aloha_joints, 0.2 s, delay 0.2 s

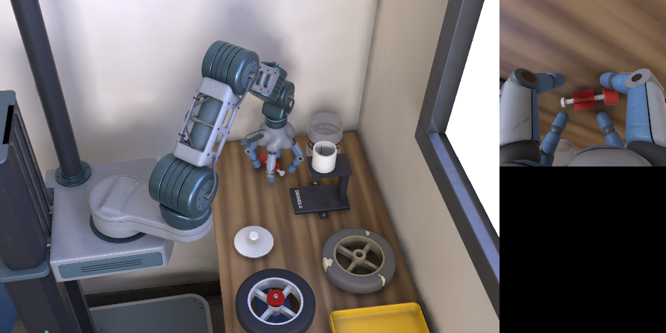R joints 28 -77 38 103 0 38 -20, 469 222 825, 0 0 -100, 36 93 0, 77, tips 0 -48 157, 48 0 158, 0 47 157, -47 0 157. Torso joints 593. Base. Camera 190 -999 2074, 12 70 -71, 99 -17 0
[0.487, -1.343, 0.668, 1.800, 0.006, 0.672, -0.355, 0.48, 0.000, -0.048, 0.157, 0.048, 0.000, 0.158, 0.000, 0.047, 0.157, -0.047, 0.000, 0.157, 0.593, 0.000, 0.000, 0.000]

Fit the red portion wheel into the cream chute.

[0.461, -1.328, 0.539, 1.809, 0.007, 0.792, -0.058, 0.62, 0.000, -0.059, 0.157, 0.059, 0.000, 0.157, 0.000, 0.059, 0.157, -0.059, 0.000, 0.157, 0.593, 0.000, 0.000, 0.000]
